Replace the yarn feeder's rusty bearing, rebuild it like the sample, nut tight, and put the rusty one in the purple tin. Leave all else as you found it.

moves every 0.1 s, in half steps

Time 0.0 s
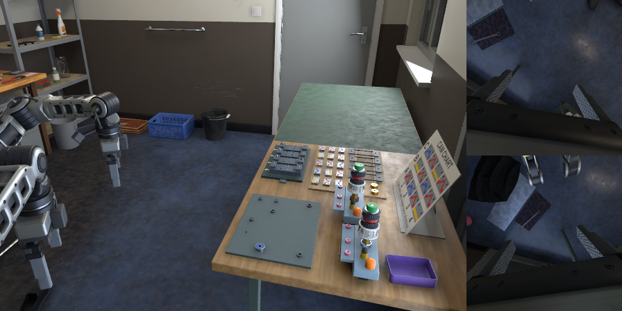C525 R410622389500600500473500596110e412580318 L411629491500600500473500596110e343586512

hold
R500496500 L500496500
R500486500e500486500 L500486500e500486500
R500470500e500468500 L500470500e500468500
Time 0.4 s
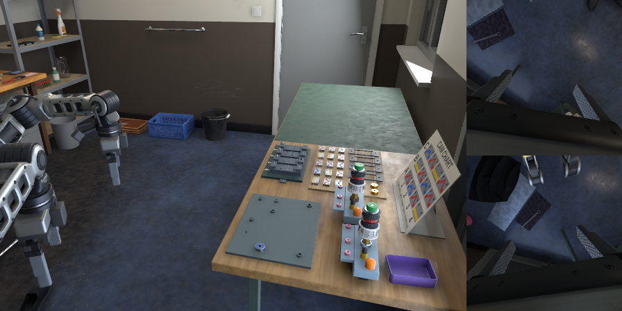C525 R410620389500600500473500596110e412579318 L411627491500600500473500596110e343585512

R500456500e500456500 L500456500e500456500
R500448500e498454501 L500448500e502454499
R500450500e498456501 L500450500e502456499
R500454500e498458501 L500454500e500458500
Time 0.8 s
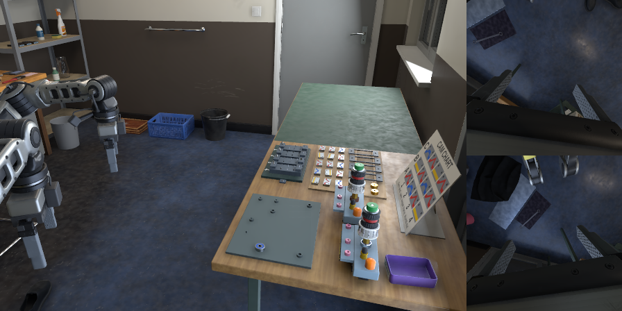C525 R410610389500600500473500596110e412569318 L411617491500600500473500596110e343575511

R500460500e500460500 L500460500e500460500
R500462500e500460500 L500462500e500460500
R500464500e500460500 L500462500e500460500
R500460500e500460500 L500460500e500460500
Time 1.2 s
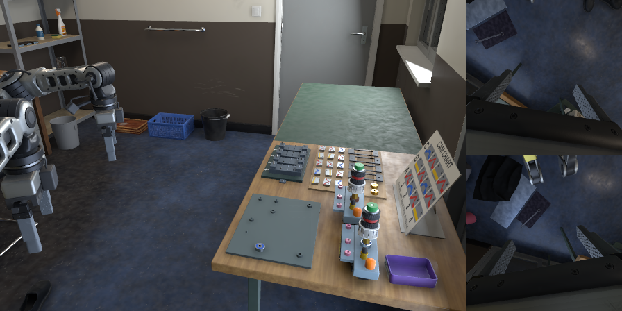C525 R410601389500600500473500596110e412560318 L411608491500600500473500596110e343566511

R500460500e500460500 L500460500e500460500
R500460500e500460500 L500460500e500460500
R500462500e500462500 L500462500e500460500
R500468500e502464499 L500468500e499464503
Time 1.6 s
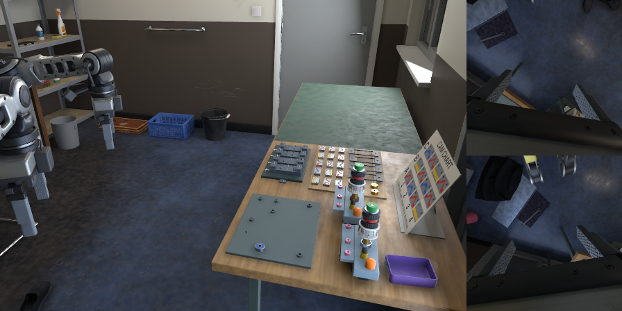C525 R410593389500600500473500596110e412552318 L411600491500600500473500596110e343558511

R500480500e503472498 L500480500e499472503
hold
hold
R500500500
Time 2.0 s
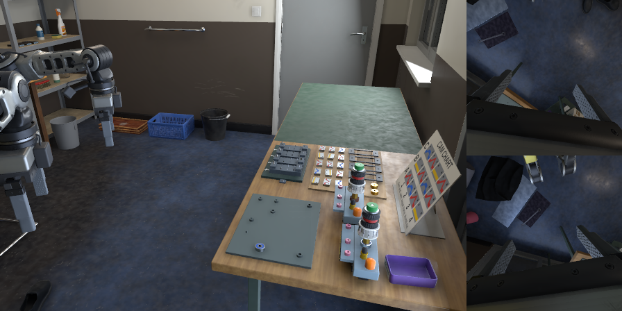C525 R410591389500600500473500596110e412548318 L411598491500600500473500596110e343554512

hold
hold
B500500502
B501500511
B503500524
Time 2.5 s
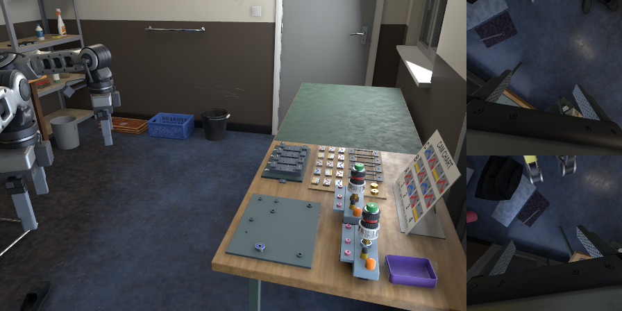C525 R410591391500600500471500596110e413548319 L409597493500600500471500596110e342554512

B504500538
R499500503 L499500503 B505500549
R499500503 B506500559
L498500501 B508501567
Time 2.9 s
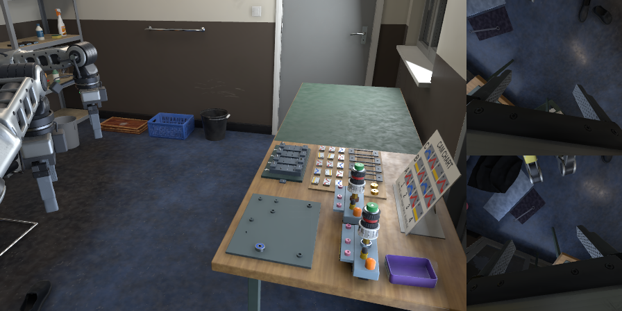C525 R411591405500600500457500590110e424548333 L395597506500600500457500590110e327554514

L498500501 B508501572
B508501575
B508500576
B508500575
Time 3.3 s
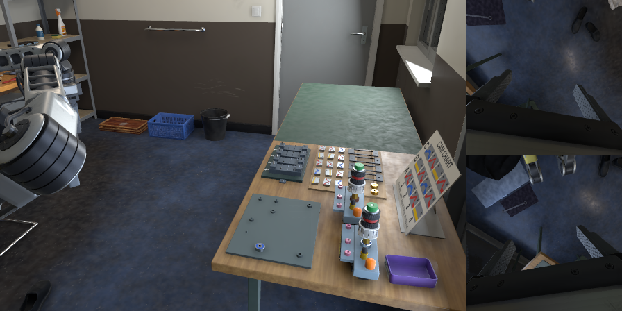C525 R409591426500600500438500578110e438548358 L370597520500600500438500578110e302554513

B508500570
B507501563
B506501555
L502500499 B504500544
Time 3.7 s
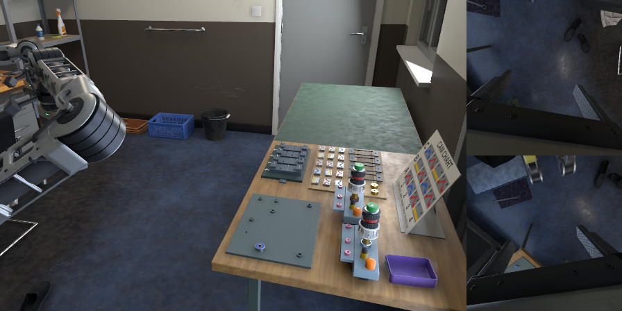C525 R404591442500600500425500566110e445548381 L349597527500600500424500566110e282554507

B503500531
B502500518
L502500499 B502500506
R502500499 L503500501 B505500500
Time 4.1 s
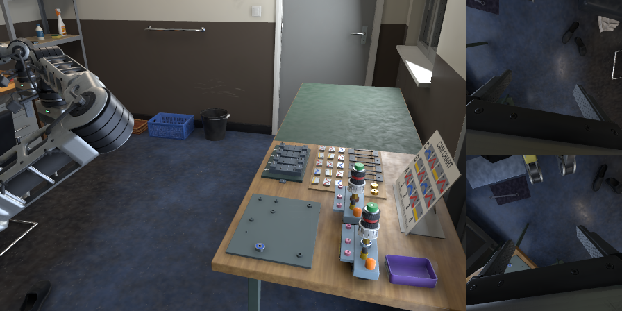C525 R402591445500600500422500562110e446548389 L344598528500600500422500562110e276554505

B510500499
B517500500
B524500500
B530500500
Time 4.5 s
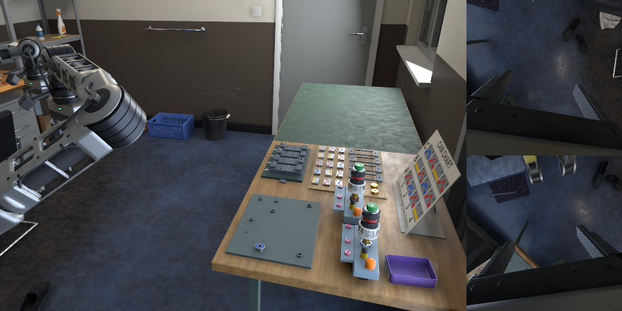C525 R408591451500600500422500562110e450548394 L349597535500600500422500562110e281554510

B536500500
R500500500 B541500500
B546500500
B551500500
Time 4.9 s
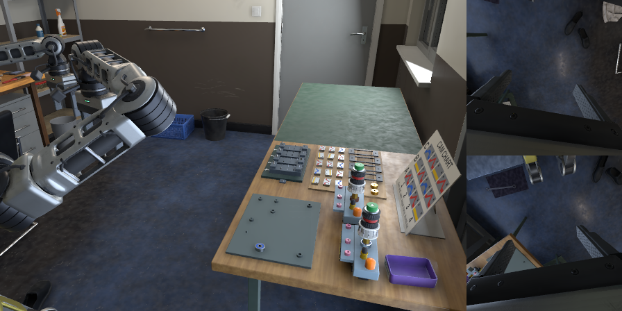C525 R419591466500600500422500562110e461548407 L360597549500600500422500562110e291554524

B556500500
B560500500
B563500500
B566500499
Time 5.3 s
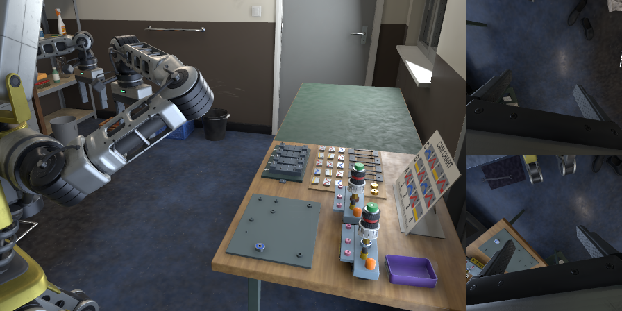C525 R435591486500600500422500562110e477548427 L377597570500600500422500562110e307554543

B569500499
B571500500
B573500500
B574500500
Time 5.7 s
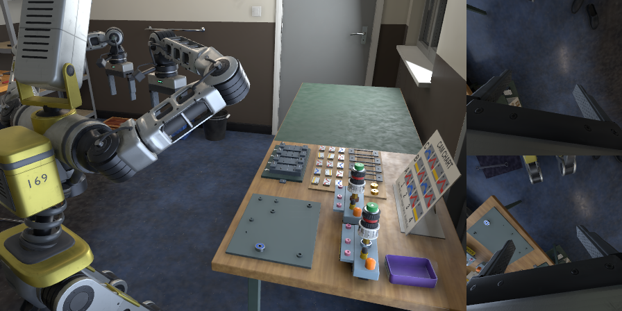C525 R455591510500600500422500562110e496548451 L396597594500600500422500562110e326554567

B574500499
B574500499
B574500500
B573500500
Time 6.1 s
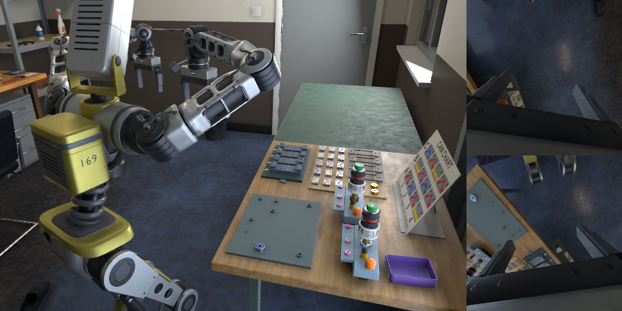C525 R475591535500600500422500562110e516548476 L416597619500600500422500562110e347554592

B571500500
B568500499
B566500500
B563500500
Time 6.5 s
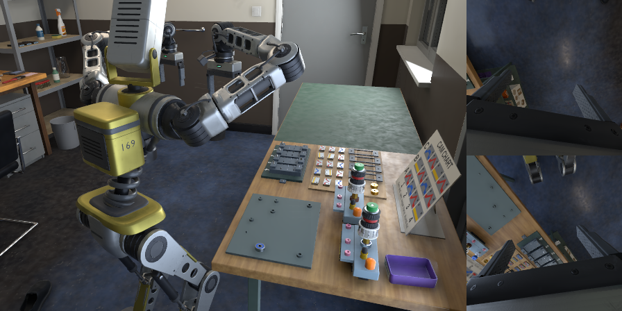C525 R493591558500600500422500563110e534548499 L435597641500600500422500562110e365554616

B559500500
B554500499
B550500499
B545500500
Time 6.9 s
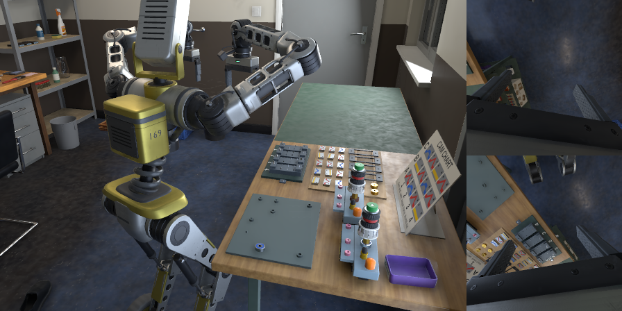C525 R506591574500600500422500563110e549548517 L448597657500600500422500563110e380554634

B540500500
B534500500
B528500500
B522500500
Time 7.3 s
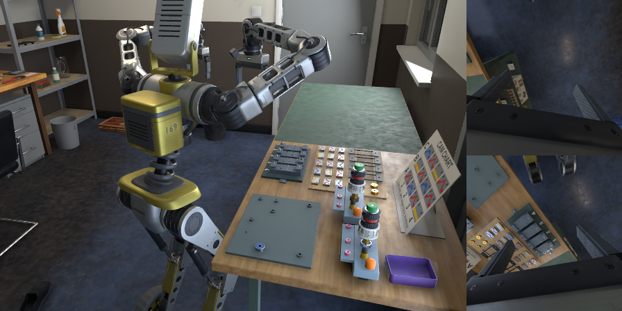C525 R516591586500600500422500563110e559548529 L458598670500600500422500562110e390554646

B516500500
B510500500
B504500499
B500500495
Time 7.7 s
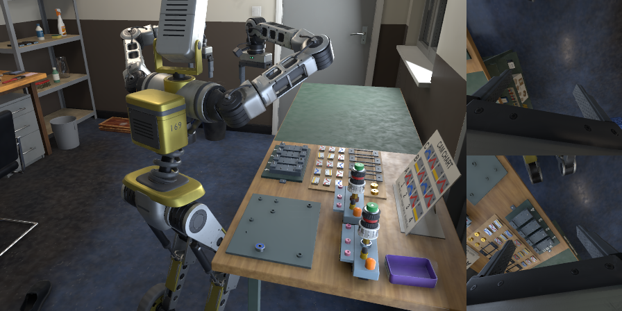C525 R519591589500600500422500563110e562548533 L461598673500600500422500563110e393554650

B499500488
B500500479
L502500499 B501500470
B501500462
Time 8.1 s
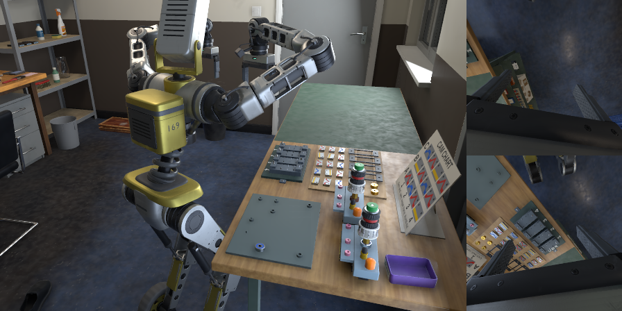C525 R521591585500600500426500567110e561548526 L468598672500600500426500567110e399554653

R502500499 L502500499 B500500455
B500500448
L502500499 B500500441
B500500435
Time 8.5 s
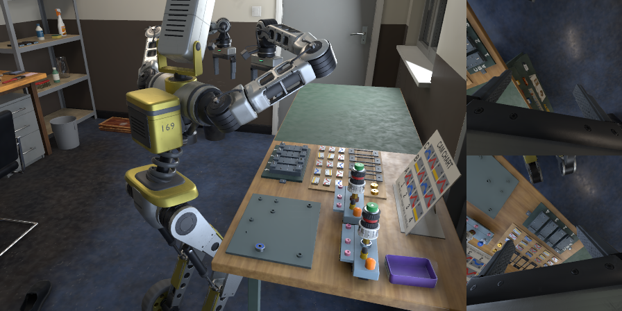C525 R528591571500600500439500579110e557548509 L491598666500600500439500579110e417554659

B500500430
B500500425
R499500498 B500500422
L502500499 B500500419
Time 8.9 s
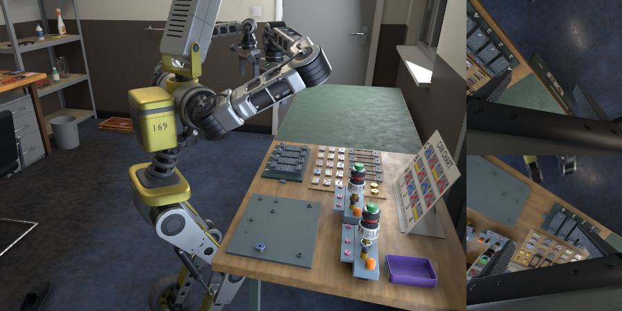C525 R533591552500600500458500591110e548549486 L518598653500600500458500591110e444554663

B500500418
B500500416
B500500416
B500500417
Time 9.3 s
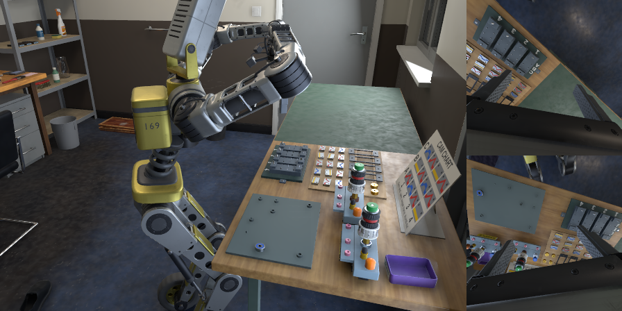C525 R533591531500600500482500598110e531549463 L544598632500600500482500598110e475554660

B500500419
B500500422
B500500425
B500500429
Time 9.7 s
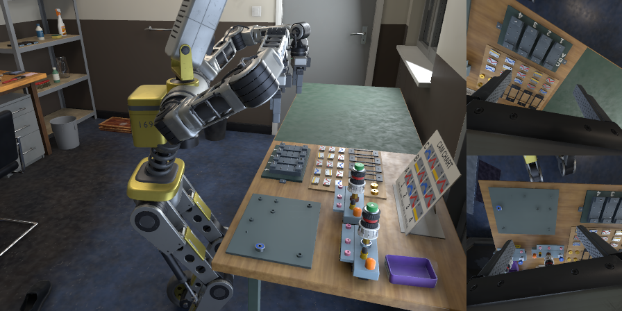C525 R528591512500600500505500600110e510549445 L563598608500600500505500600110e502554651

B500500434
B500500440
L499500503 B500500446
B500500453
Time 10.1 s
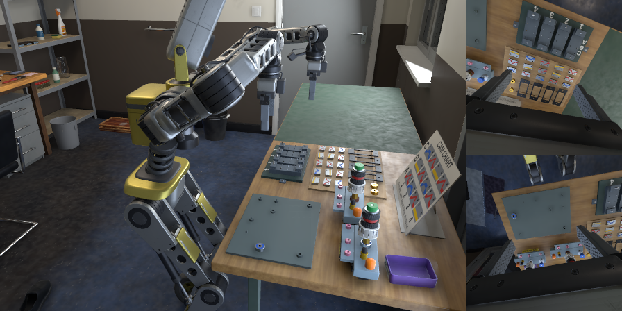C525 R523591500500600500521500598110e492549436 L572598589500600500521500598110e521554639

B500500460
R501500502 B500500468
B500500477
L499500503 B500500486
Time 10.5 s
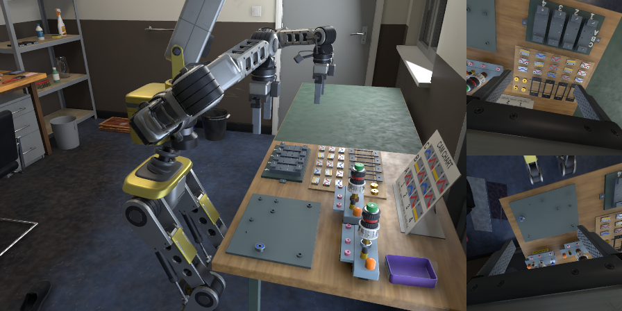C525 R518591492500600500530500595110e481548432 L576597577500600500530500595110e530554631

R501500502 B500500494
hold
hold
hold
hold
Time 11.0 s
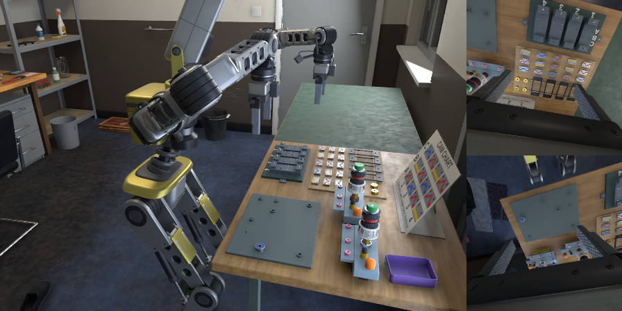C525 R518591492500600500531500595110e480548432 L576597576500600500531500595110e531554631

B504500500
B515500500
B531500500
B543500501
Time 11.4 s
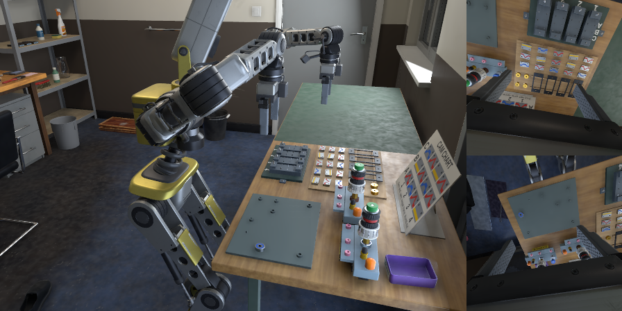C525 R526591489500600500531500595110e486548430 L584597573500600500531500595110e537554629

B547500501
B541500501
B527500500
hold
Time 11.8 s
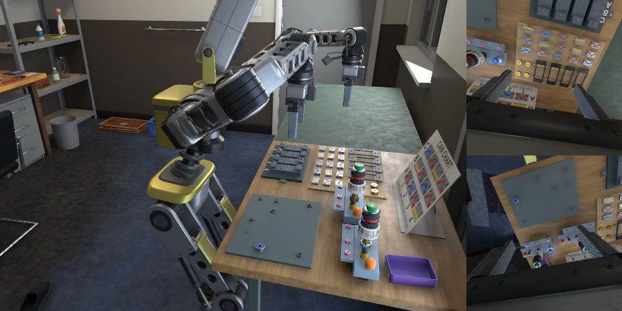C525 R541591485500600500531500595110e503548424 L599598568500600500531500595110e553554624

hold
hold
hold
hold
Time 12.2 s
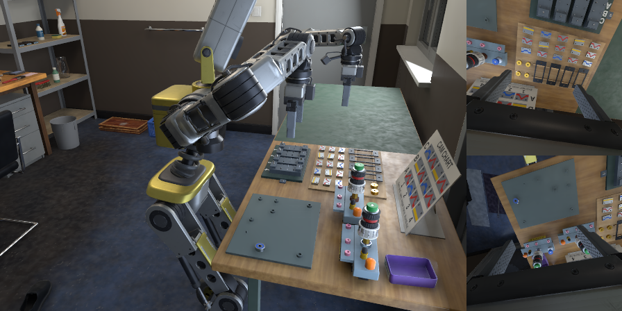C525 R540591485500600500531500595110e502548424 L598598569500600500531500595110e553554624

hold
R504504491501518497496 L499504484500500500495
R508508479500538493488 L498508462500500500483
R513512464501560490500 L496516432
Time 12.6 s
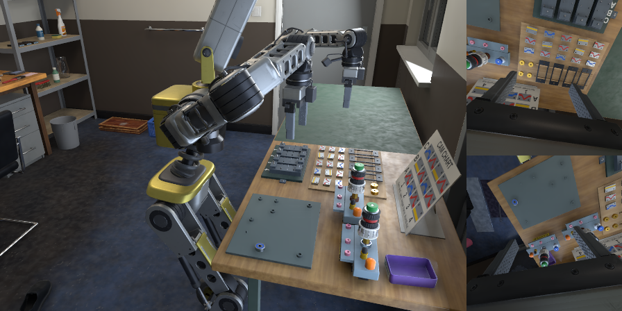C525 R541592482503600500548498588098e501549423 L598599563500600500531500595093e554554621

R517516455503576486492e462502476 L495520407500500500486
R520516452507584484500e458504474 L495524393
R519516451508586486492e459506476 L494524391500500500487
R517516452510586487500e462508476 L494524391
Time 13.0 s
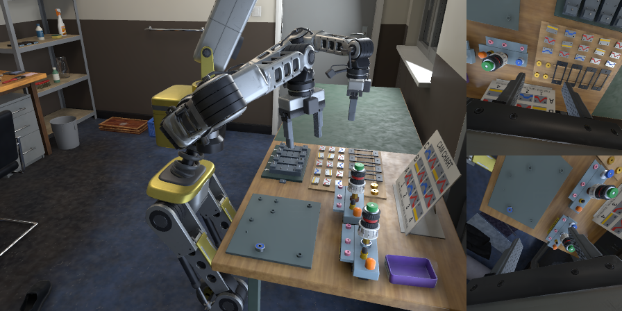C525 R545595473512599500586489550082e493550418 L597603544500600501531500595066e561551606

R517516452512586485492e462512476 L494526391499500498487
R517516452514584484500e463514478 L493524389
R518518454517584485492e464516480 L494524391497500499488
R520516452520584483500 L494526395
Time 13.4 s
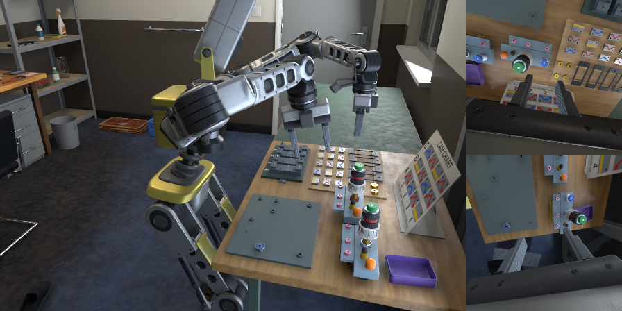C525 R549599463523597499597477488066e485553413 L595608520500600500531500595041e566552586

R520516452521584485492 L495534404500500500496
R517516452524582485500 L497548429e505522431
R517516452526582484492 L499562456e504524457
R518514454527582483500 L500558481
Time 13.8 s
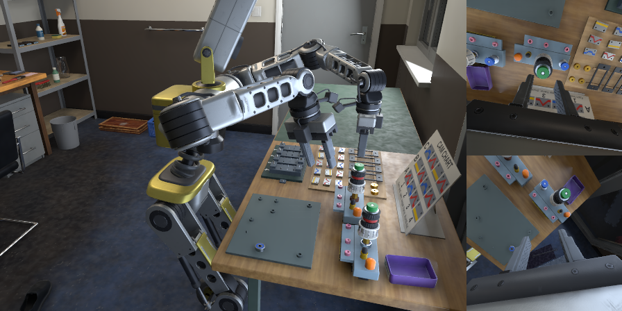C525 R553602451535594498562475426050e478558409 L594620504500600501531499595037e567557570

R518516454530580484492 L500544493
R518516454533578485500e467524485 L500524500
R518516454533576485496e472520489
R515510463528562485500 L501500502
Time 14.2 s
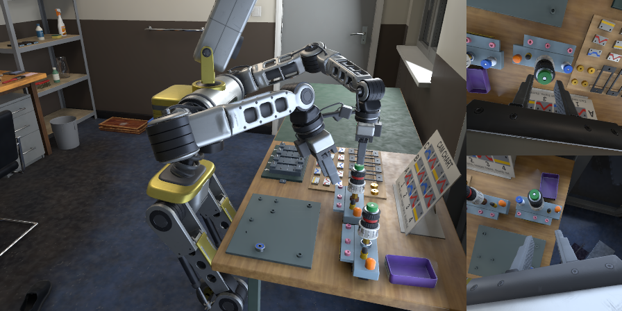C525 R557606441544590498510493401038e472563406 L594624504500600500531500595037e568559570

R509508473522544489500
R505504485511524495500
hold
hold
